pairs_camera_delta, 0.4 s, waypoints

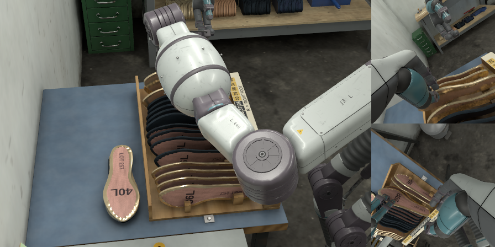R 64 -297 1562, 12 83 -55, -13 56 82, 41, tips 22 27 153, 30 89 155, 6 88 155. L -47 -158 1483, -2 71 71, 15 70 -70, 3, tips 21 -44 153, 30 -66 155, 5 -67 154. Base. Camera 993, 1 -75 -66

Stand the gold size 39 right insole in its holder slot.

R: position x=+0 y=+0 z=+0 grip=-12 thumb thumb_x=+0 thumb_y=+5 thumb_z=-1 index index_x=+0 index_y=-7 index_z=-1 middle middle_x=+0 middle_y=-3 middle_z=+0 | L: position x=+0 y=+18 z=+15 rotation rx=+0.0 ry=+0.6 rz=+0.5 grip=-3 thumb thumb_x=+1 thumb_y=-15 thumb_z=-5 index index_x=+0 index_y=+11 index_z=-4 middle middle_x=+1 middle_y=+4 middle_z=-3 | base forward=+0 left=+0 turn_left=+0.0
